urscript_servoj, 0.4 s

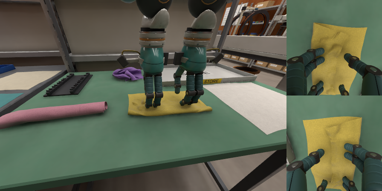R joints 92 58 -92 103 90 -69 -116, 460 -180 29, 5 0 -100, -100 0 -5, 45, tips 0 -32 145, 12 31 146, -12 31 146. L joints 105 18 -98 74 -78 68 75, 464 -73 29, 4 0 -100, 100 1 4, 45, tips 0 31 145, 12 -30 147, -12 -30 147. Torso joints 483. Base. Head -9 31. Camera 197 -13 202, 84 -13 -52, -15 -99 0
servoj([1.6094, 1.0201, -1.6093, 1.8062, 1.5631, -1.2027, -2.0225]) # right
rq_move(164) # right
set_thumb([0.000, -0.032, 0.145]) # right
set_index([0.012, 0.031, 0.146]) # right
set_middle([-0.012, 0.031, 0.146]) # right
servoj([1.8388, 0.3102, -1.7109, 1.2887, -1.3597, 1.1799, 1.3054]) # left
rq_move(165) # left
set_thumb([0.000, 0.031, 0.145]) # left
set_index([0.012, -0.030, 0.147]) # left
set_middle([-0.012, -0.030, 0.147]) # left
set_torso([0.483])
set_base([0.000, 0.000, 0.0000])
set_head([-0.1491, 0.5485])

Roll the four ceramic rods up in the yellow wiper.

servoj([1.6049, 1.0331, -1.6115, 1.8454, 1.5480, -1.1991, -1.9936]) # right
set_index([0.012, 0.030, 0.146]) # right
set_middle([-0.012, 0.030, 0.146]) # right
servoj([1.8449, 0.3227, -1.7161, 1.3416, -1.3707, 1.1676, 1.3471]) # left
set_thumb([0.000, 0.032, 0.145]) # left
set_index([0.012, -0.031, 0.146]) # left
set_middle([-0.012, -0.030, 0.146]) # left
